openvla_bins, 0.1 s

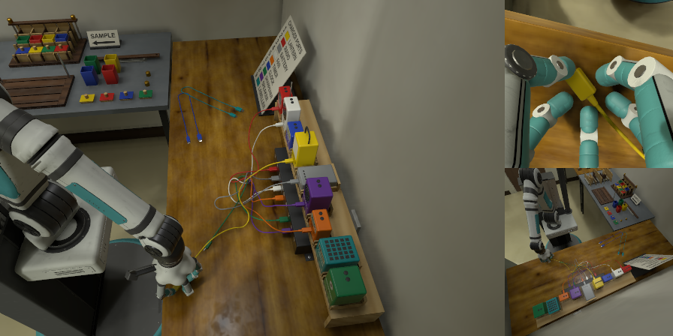R -193 302 898, -1 64 77, 56 -64 53, 38, tips 0 -33 146, 22 -7 146, 14 20 146, -14 19 146, -23 -7 147. Base. Camera 906, 1 -63 -78

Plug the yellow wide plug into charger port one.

128 128 128 128 127 129 55 128 128 128 127 128 128 127 127 128 128 128 128 129 128 128 128 128 128
